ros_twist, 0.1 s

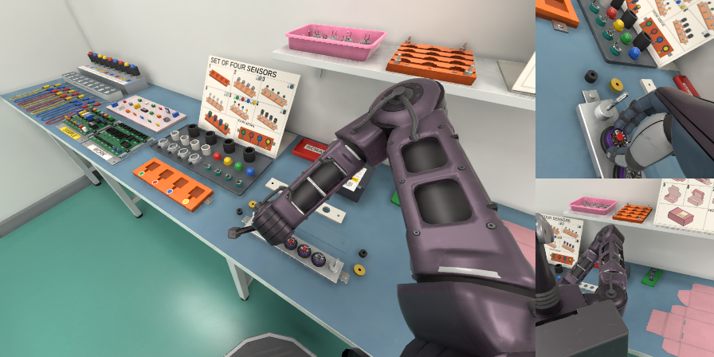R 416 -74 29, 0 0 -100, 99 -17 0, 22, tips 13 22 105, 20 55 106, 5 58 105, -8 34 55, -18 33 50. Base. Head -12 46. Camera 130 -18 518, 68 -14 -72, -21 -98 0

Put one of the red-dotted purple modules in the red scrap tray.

twist: {linear: {x: 0.002, y: 0.002, z: 0.017}, angular: {x: 0.00, y: 0.00, z: 0.00}}
gripper: {position: 0.006}
thumb: {thumb_x: 0.000, thumb_y: 0.000, thumb_z: 0.000}
index: {index_x: -0.002, index_y: -0.009, index_z: -0.002}
middle: {middle_x: 0.000, middle_y: -0.011, middle_z: 0.000}
ring: {ring_x: 0.000, ring_y: 0.000, ring_z: -0.010}
little: {little_x: 0.000, little_y: 0.000, little_z: 0.000}
cmd_vel: {linear: {x: 0.000, y: 0.000}, angular: {z: 0.00}}
head: {pan: 0.00, tilt: 0.00}
